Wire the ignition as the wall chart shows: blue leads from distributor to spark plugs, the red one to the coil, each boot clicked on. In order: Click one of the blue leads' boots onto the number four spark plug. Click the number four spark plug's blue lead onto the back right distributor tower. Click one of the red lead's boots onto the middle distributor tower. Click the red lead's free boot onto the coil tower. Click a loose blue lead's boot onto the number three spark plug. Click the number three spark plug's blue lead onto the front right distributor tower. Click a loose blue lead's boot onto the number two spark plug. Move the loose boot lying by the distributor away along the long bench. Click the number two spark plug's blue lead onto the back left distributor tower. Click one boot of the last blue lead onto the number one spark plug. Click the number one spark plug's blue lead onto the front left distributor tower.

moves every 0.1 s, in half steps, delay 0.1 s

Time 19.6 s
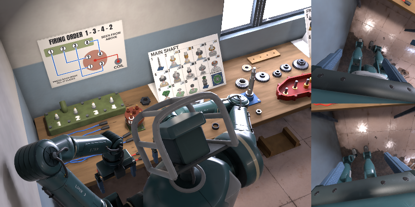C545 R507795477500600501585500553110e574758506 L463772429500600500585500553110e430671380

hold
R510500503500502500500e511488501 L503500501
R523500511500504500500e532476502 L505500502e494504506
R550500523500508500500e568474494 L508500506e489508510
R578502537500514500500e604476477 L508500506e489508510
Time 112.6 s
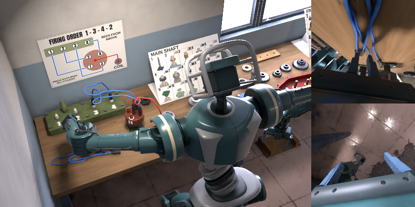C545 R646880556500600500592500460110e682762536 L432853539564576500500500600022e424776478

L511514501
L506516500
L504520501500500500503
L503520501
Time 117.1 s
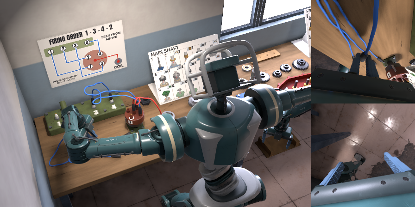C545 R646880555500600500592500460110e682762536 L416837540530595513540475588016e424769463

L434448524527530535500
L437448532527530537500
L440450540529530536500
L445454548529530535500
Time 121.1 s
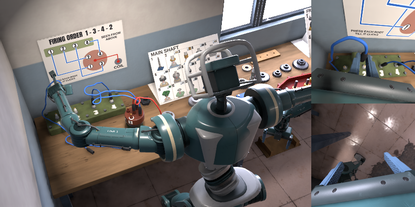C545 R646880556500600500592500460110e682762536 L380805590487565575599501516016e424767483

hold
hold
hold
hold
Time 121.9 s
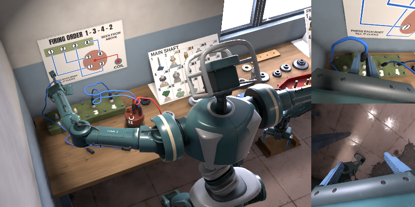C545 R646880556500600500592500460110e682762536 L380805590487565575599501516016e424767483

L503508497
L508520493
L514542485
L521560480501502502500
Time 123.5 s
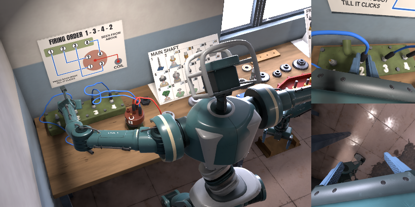C545 R646880556500600500592500460110e682762536 L387830591490565575599502512016e424775484

hold
L501504502
L500508506
L499514511503500501500
L500518513
L499522511
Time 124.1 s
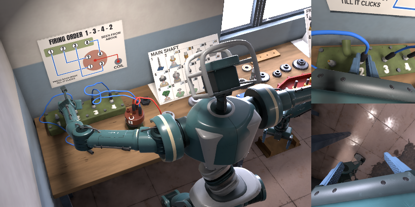C545 R646880556500600500592500460110e682762536 L387832592489564576599502512016e425777486

L501520508500502500500
L499518503
L501516502
L500512500
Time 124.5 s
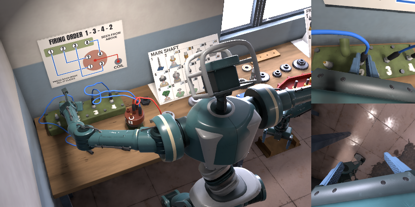C545 R646880555500600500592500460110e682762536 L387836594490564576599502511016e425779488

L500508500
hold
L502502499
hold
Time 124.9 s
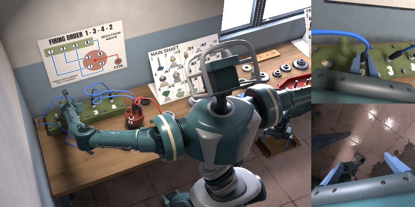C545 R646880556500600500592500460110e682762536 L387838594490564576599503511016e425780488

hold
L502510499
L502520499
L502526499
L502530499
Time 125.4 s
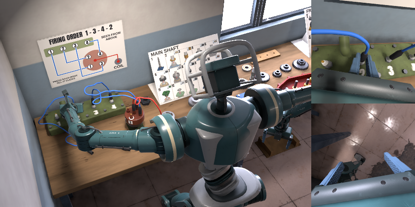C545 R646880555500600500592500460110e682762536 L387839594489563577599503511016e426781488

L502530499
L502530499
hold
L502522499
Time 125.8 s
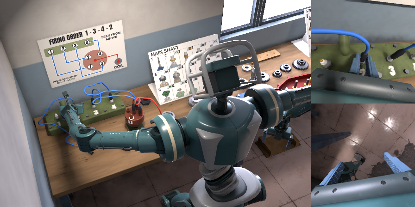C545 R646880555500600500592500460110e682762536 L387840594489562578599503512016e426782488

L502512499
L502502499
L502496499
L502492499
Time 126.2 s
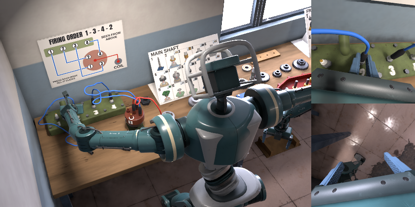C545 R646880556500600500592500460110e682762536 L387840594490564577599502511016e426781488

L502490499
hold
hold
L502494499
L503498497502500499515
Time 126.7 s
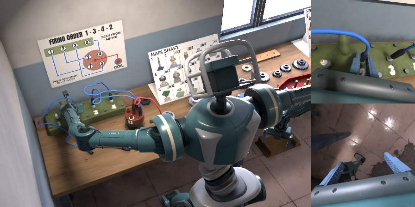C545 R646880556500600500592500460110e682762536 L387840594490564576599503511016e426781488

L504500492502500499505
L502500482500500500505
L505496458
L511492433e489472430
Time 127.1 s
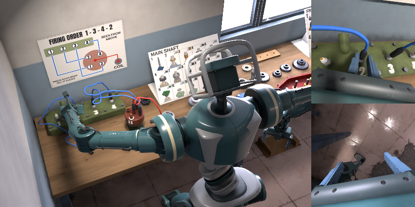C545 R646880556500600500592500460110e682762536 L387840591490564576599502511021e425780483

L515488415499498496500
L520486409494494489500
L521490413488488479500
L522492423483482468500
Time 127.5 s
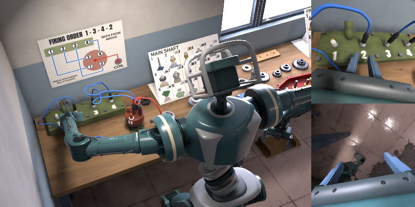C545 R646880555500600500592500460110e682762536 L391837572491567574599498515026e424773465

L527494432478478461500
L536496439475476458500
L545498445474474456500
L549500452474474456500
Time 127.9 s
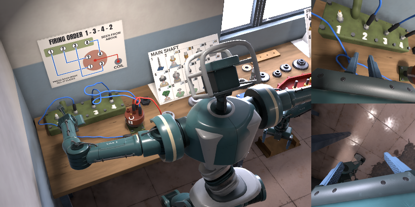C545 R646880556500600500592500460110e682762536 L397836558500579561591474533026e425770457

L556504460474474456500
L564506470474474456500
L568508477475474458500
L568510483477474457500
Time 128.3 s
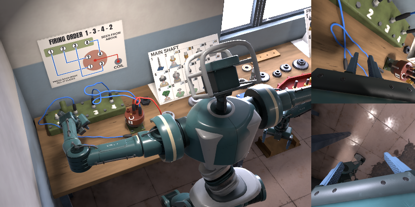C545 R646880556500600500592500460110e682762536 L410837549517587546571456556026e425770456

L571514491476474455500
L569516498475476458500
L569516504475476458500
L569518510477474457500e491504537
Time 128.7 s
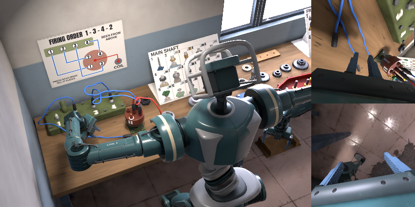C545 R646880555500600500592500460110e682762536 L425840547537586535543451575026e425771460

L567520517477474457500
L565518522477476457500
L563520525478478459500
L560520526480478465500
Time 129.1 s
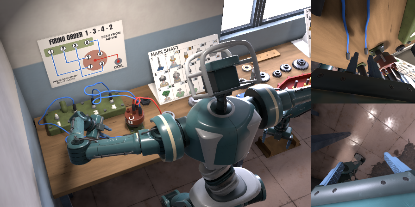C545 R646880556500600500592500460110e682762536 L440844551558576529512457589026e424774469

L547516520485484475500
L530510513491492486500
L513504506498496494500
L505500502
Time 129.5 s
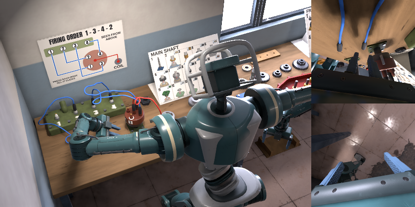C545 R646880555500600500592500460110e682762536 L448847555567569527497466594026e424776473

L500500500500500500500
L500500500
hold
L505506502497500497500
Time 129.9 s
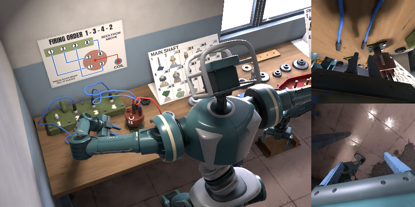C545 R646880556500600500592500460110e682762536 L449847555567569528496466594026e424776473

L513514506490500495500
L523526513482498489500
L532536519477498487500
L532538519477498487500
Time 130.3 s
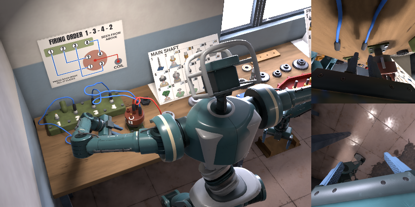C545 R646880555500600500592500460110e682762536 L452851557571567522494475597026e424780481

L526536514480498490500
L518530509487498494500e508512535
L510522503
L503514501
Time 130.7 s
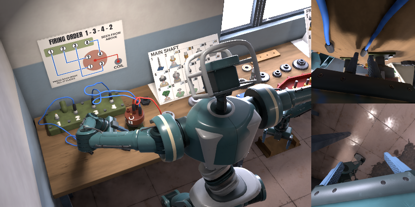C545 R646880556500600500592500460110e682762536 L457858560575564514492488599026e426783489

L500508500
L500504500
hold
L500500500500500500474
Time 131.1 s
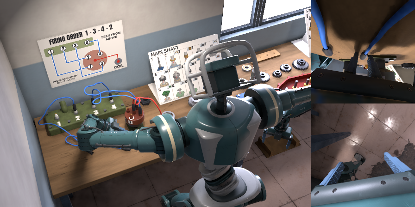C545 R646880556500600500592500460110e682762536 L458860560575565514492488599026e426784490

hold
hold
hold
hold
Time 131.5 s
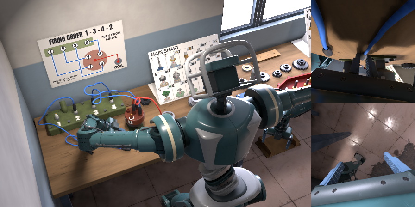C545 R646880556500600500592500460110e682762536 L458860560575565514492488599016e426784490

hold
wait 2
L499490492501502502500
L497478480499504504500
L492460458499508509500
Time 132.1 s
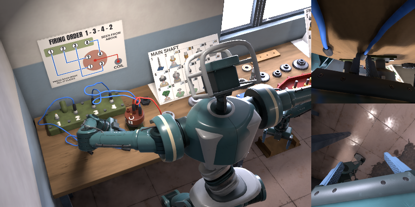C545 R646880556500600500592500460110e682762536 L457858559574565514493488599016e426782487

L486444439500510513500
L477438427499510515500
L473440420498510518500
L466442419496510518500
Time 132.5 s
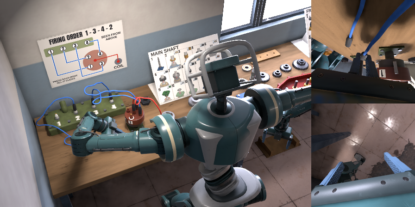C545 R646880555500600500592500460110e682762536 L453847545568573509501488599016e423773470

L458444419496510520500
L450448420494510521500
L446450421490510520500
L442450423488512521500
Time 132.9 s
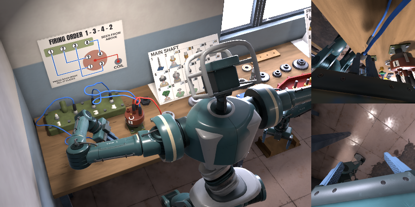C545 R646880555500600500592500460110e682762536 L444835528556583502509491599016e426769453

L438454422491512522500
L434470423492514520500
L432488424495516516500
L433510434498518511500
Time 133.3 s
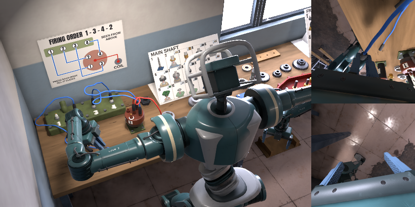C545 R646880555500600500592500460110e682762536 L430828511542591493519499598016e430768443

L441532450498516507500
L464556481496508495500
L484574510495498485500
L499580528494492477500
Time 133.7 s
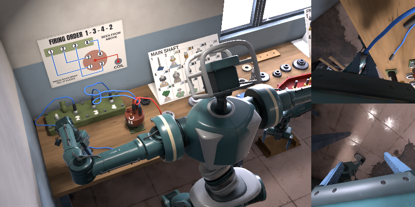C545 R646880555500600500592500460110e682762536 L420834503540591489527500596016e430768443

L507576532494490475500
L512566528494490477500e479514575
L512554523496492476500
L510542522497494478500
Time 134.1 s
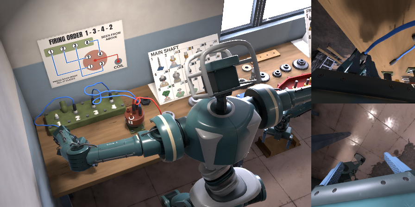C545 R646880556500600500592500460110e682762536 L422852510558580487521501598016e424772463

L510538518497494480500
L508526512497496486500
L504516507499498492500
hold
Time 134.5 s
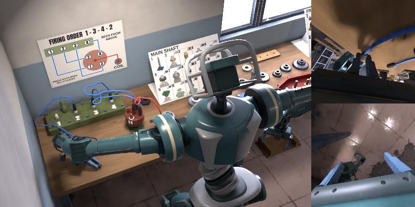C545 R646880556500600500592500460110e682762536 L423859514569571488517500598016e424777472

L501502502
hold
hold
hold
L500502500499500498505
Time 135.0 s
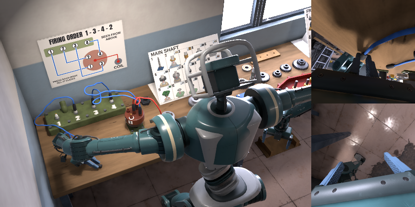C545 R646880556500600500592500460110e682762536 L424859514570571488517500599016e424777472

hold
L500502500500500500515
L499498498500500500506
L498490501
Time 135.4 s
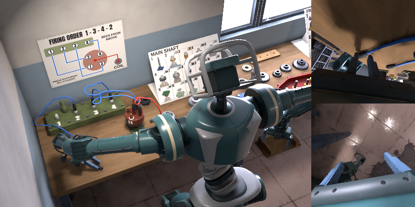C545 R646880555500600500592500460110e682762536 L424860514570570488517500599030e424778473

L494472506
L487456513501500502505
L476454529501502504500
L466460550501508504500
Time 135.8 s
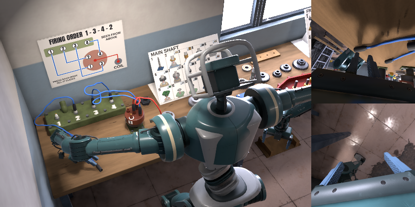C545 R646880555500600500592500460110e682762536 L421852517569571488518499598027e424776473

L462474562504518511500e500494570
L459486567506528519500
L461490564509536527500
L464494561512540528500
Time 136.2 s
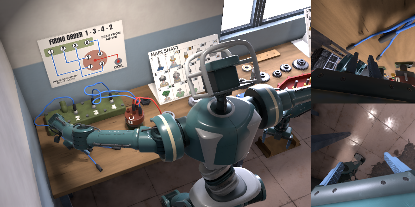C545 R646880556500600500592500460110e682762536 L412848531556580479536498593027e425774488

L463494559512540528500
L466494554510534524500
L474494541508524516500
L485496524503512509500
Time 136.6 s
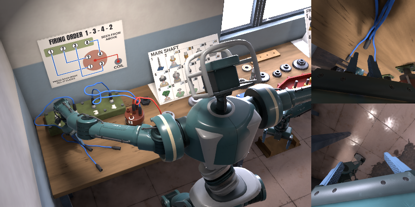C545 R646880556500600500592500460110e682762536 L406846542536590475558499581027e427773497

L493500511
L499500503501502502500
hold
L500500500
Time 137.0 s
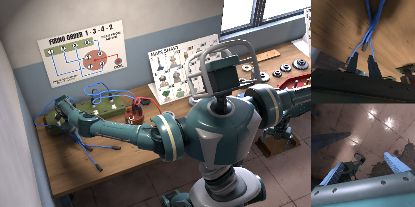C545 R646880556500600500592500460110e682762536 L405846543534591474560500580027e427773499

L500502500500500500503
L504506499
L509514495503500503495
L517526488504500507500
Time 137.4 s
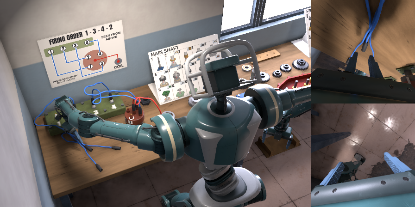C545 R646880556500600500592500460110e682762536 L406848543533591475560500580028e427773497

L524536483507500508495
L528540484508502510500e490494457
L526540485507502508500e493494467
L520534489506500504500
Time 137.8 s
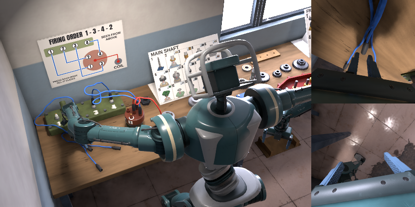C545 R646880555500600500592500460110e682762536 L411855540527594479561501579023e425772490

L510530492503500503500
L505524496
L502520499
L499514503
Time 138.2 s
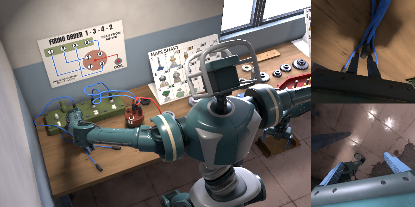C545 R646880555500600500592500460110e682762536 L413861538525595481561500580023e425774488

L493508504
L490502508
L486502509
L488502508
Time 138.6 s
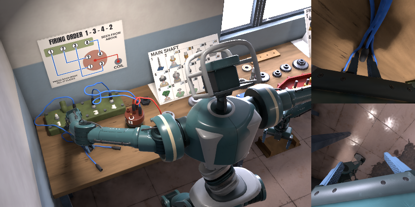C545 R646880555500600500592500460110e682762536 L411862540526595481561500579023e425775490

L488502508
L491504505
hold
L496504501501500502490
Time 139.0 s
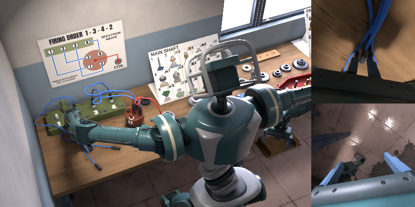C545 R646880555500600500592500460110e682762536 L410862540526595481561500579023e426776491

L496504501501500502490
L496504499501500502491
L497504499500500500492
L497504499498500501492
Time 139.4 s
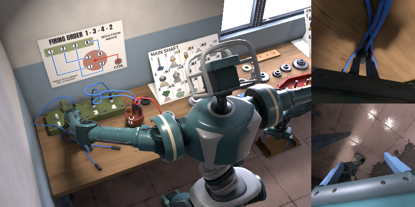C545 R646880555500600500592500460110e682762536 L410862541526595481561499579016e426776492

L497504499499498503492
hold
L497504499500500500500
hold
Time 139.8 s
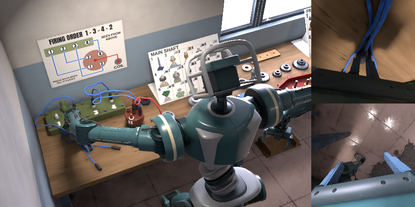C545 R646880555500600500592500460110e682762536 L410862541525595481561500579016e426776492

hold
L501488497501500502500
L504470494505502502500
L511444494515510506500
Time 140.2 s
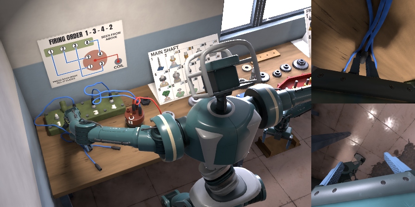C545 R646880556500600500592500460110e682762536 L410859540524595482561499579016e425774488

L519428494525516511500
L531424492534522514500
L542426492541526516500
L551430495546528516500
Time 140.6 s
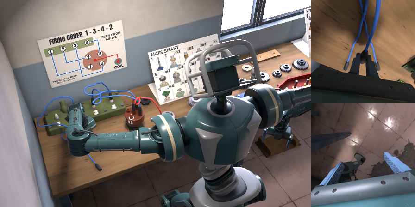C545 R646880556500600500592500460110e682762536 L416843538513599504573488567016e424768465

L558438497546530518500
L565444503546530518500
L570450512546530518500
L571458522546530518500e529514435
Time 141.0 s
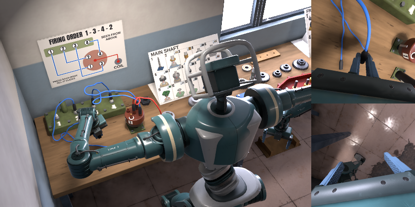C545 R646880555500600500592500460110e682762536 L429831539503593536588480543016e429769444

L572466531546528518500e526516453
L569474542544528519500e514510474
L567480553544530519500e504502492
L559490562546530518500
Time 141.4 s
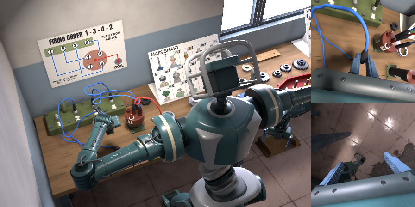C545 R646880555500600500592500460110e682762536 L444825547502576565597483517016e432771438

L552494565546528518500
L538498557537524515500
L526500546527518512500
L518502540522514509500
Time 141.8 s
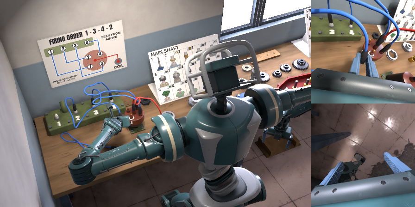C545 R646880556500600500592500460110e682762536 L453823559508555583600492496016e429770445

L515502537522514509500
L513502532518512509500
L510502524513510506500
hold
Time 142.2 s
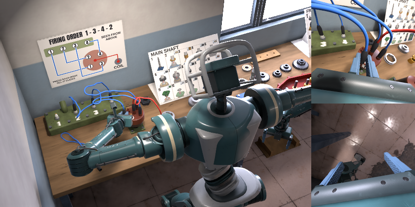C545 R646880556500600500592500460110e682762536 L456824566513544589599499487016e426770452

L501500504503502501500
L500500500
hold
hold
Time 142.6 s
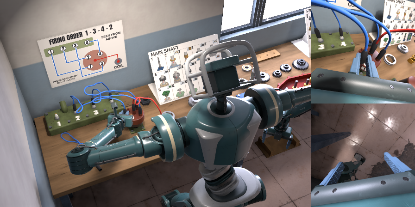C545 R646880555500600500592500460110e682762536 L456824567513543589599499486016e426770453

hold
hold
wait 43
L500500506
L501500516
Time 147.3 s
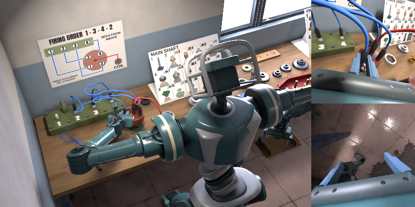C545 R646880555500600500592500460110e682762536 L456824567513543589599499486016e426770453

L504500530
L505498540
L505498547502500499500
L505500545
